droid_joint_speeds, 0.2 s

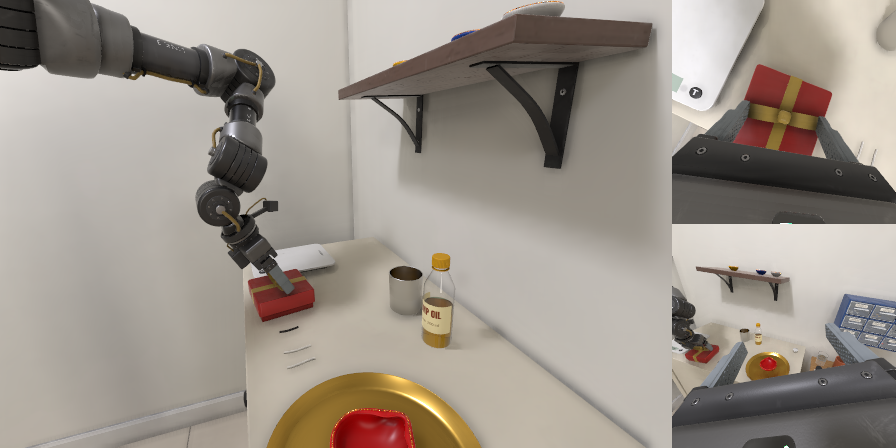R joints 44 35 -46 142 -32 -35 -122, 441 -10 416, 48 87 -7, 84 -43 33, 110. L joints 67 81 -123 129 -47 -62 8, 246 538 62, 22 42 -88, 88 -48 -1, 91. Torso joints 832. Camera 652 75 365, -46 84 -30, 88 47 -5

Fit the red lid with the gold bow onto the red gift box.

[0.00, 0.01, 0.00, 0.01, 0.00, 0.01, 0.00, 0.00, 0.03, 0.01, 0.01, 0.04, -0.10, 0.00, 0.08, 0.22, 0.000]
